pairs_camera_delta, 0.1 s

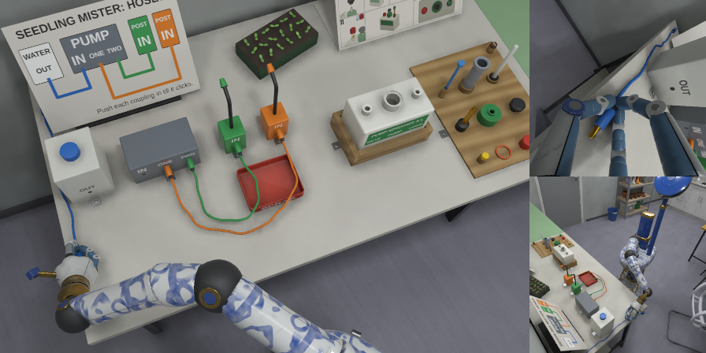R -461 180 1249, -30 -40 87, 70 -71 -9, 4, tips 0 -12 145, 6 3 143, -9 7 145. Base. Camera 1242, 2 -40 -91

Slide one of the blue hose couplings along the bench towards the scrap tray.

position x=+10 y=+21 z=-10 rotation rx=+0.0 ry=-0.4 rz=-0.9 grip=-1 thumb thumb_x=+0 thumb_y=+1 thumb_z=+0 index index_x=+2 index_y=+2 index_z=+2 middle middle_x=+1 middle_y=-2 middle_z=+0 | base forward=+0 left=+0 turn_left=+0.0
